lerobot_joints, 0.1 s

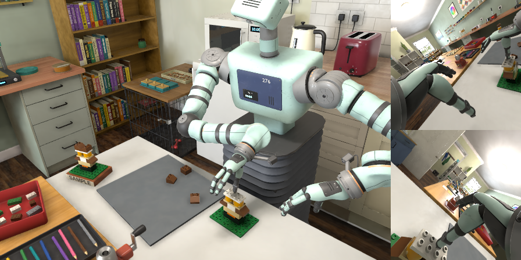R joints 70 1 -68 95 38 -133 132, 479 135 145, 47 -1 -88, 88 -3 47, 81, tips 12 -13 102, 17 89 104, 3 89 105. L joints 5 74 13 109 125 -63 -2, 465 357 200, 10 -39 -91, -82 48 -30, 81, tips 13 10 103, 18 -89 104, 3 -90 105. Torso joints 194. Base. Camera 1036 581 739, -62 -62 -48, -69 72 -5
{"right_j1.pos": 70.1, "right_j2.pos": 1.2, "right_j3.pos": -68.4, "right_j4.pos": 95.3, "right_j5.pos": 38.0, "right_j6.pos": -133.0, "right_j7.pos": 132.1, "right_grip.pos": 100, "right_thumb_x.pos": 12.2, "right_thumb_y.pos": -13.1, "right_thumb_z.pos": 102.3, "right_index_x.pos": 17.5, "right_index_y.pos": 88.9, "right_index_z.pos": 104.3, "right_middle_x.pos": 3.2, "right_middle_y.pos": 89.4, "right_middle_z.pos": 105.4, "left_j1.pos": 4.6, "left_j2.pos": 73.8, "left_j3.pos": 13.4, "left_j4.pos": 108.7, "left_j5.pos": 125.2, "left_j6.pos": -62.6, "left_j7.pos": -2.2, "left_grip.pos": 100, "left_thumb_x.pos": 12.7, "left_thumb_y.pos": 10.3, "left_thumb_z.pos": 103.3, "left_index_x.pos": 17.8, "left_index_y.pos": -89.0, "left_index_z.pos": 104.3, "left_middle_x.pos": 3.4, "left_middle_y.pos": -89.5, "left_middle_z.pos": 105.3, "t1.pos": 193.5, "forward.pos": 0.0, "left.pos": 0.0, "turn_left.pos": 0.0}

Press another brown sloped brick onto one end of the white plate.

{"right_j1.pos": 70.2, "right_j2.pos": 1.3, "right_j3.pos": -68.7, "right_j4.pos": 95.2, "right_j5.pos": 37.7, "right_j6.pos": -132.9, "right_j7.pos": 132.2, "right_grip.pos": 100, "right_thumb_x.pos": 12.5, "right_thumb_y.pos": -10.9, "right_thumb_z.pos": 103.0, "right_index_x.pos": 17.5, "right_index_y.pos": 88.9, "right_index_z.pos": 104.4, "right_middle_x.pos": 3.0, "right_middle_y.pos": 90.1, "right_middle_z.pos": 105.0, "left_j1.pos": 4.7, "left_j2.pos": 73.8, "left_j3.pos": 13.2, "left_j4.pos": 108.5, "left_j5.pos": 125.2, "left_j6.pos": -62.6, "left_j7.pos": -2.3, "left_grip.pos": 100, "left_thumb_x.pos": 12.7, "left_thumb_y.pos": 10.2, "left_thumb_z.pos": 103.3, "left_index_x.pos": 17.8, "left_index_y.pos": -89.0, "left_index_z.pos": 104.3, "left_middle_x.pos": 3.4, "left_middle_y.pos": -89.4, "left_middle_z.pos": 105.3, "t1.pos": 193.8, "forward.pos": 0.0, "left.pos": 0.2, "turn_left.pos": 0.0}
